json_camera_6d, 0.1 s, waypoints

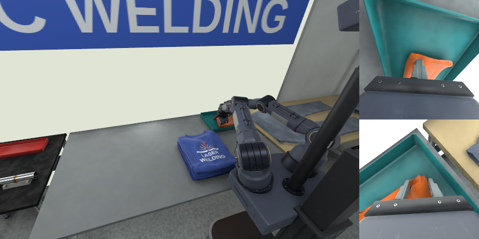R 491 -27 1534, 8 43 90, 97 18 -17, 49. L 357 33 1420, 8 54 83, -37 -76 53, 0. Base. Camera 1614, 3 -84 -54
{"right": {"position": [0.491, -0.027, 1.534], "rotation": [0.236, -0.884, 0.403, 0.968, 0.179, -0.175], "gripper": 0.049}, "left": {"position": [0.357, 0.033, 1.420], "rotation": [-0.927, 0.348, -0.137, -0.365, -0.763, 0.533], "gripper": 0.000}, "base": [0.000, 0.000, 0.000]}

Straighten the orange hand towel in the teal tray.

{"right": {"position": [0.495, -0.025, 1.535], "rotation": [0.271, -0.875, 0.400, 0.956, 0.196, -0.219], "gripper": 0.046}, "left": {"position": [0.357, 0.035, 1.421], "rotation": [-0.928, 0.345, -0.138, -0.363, -0.764, 0.533], "gripper": 0.000}, "base": [0.001, 0.000, 0.000]}
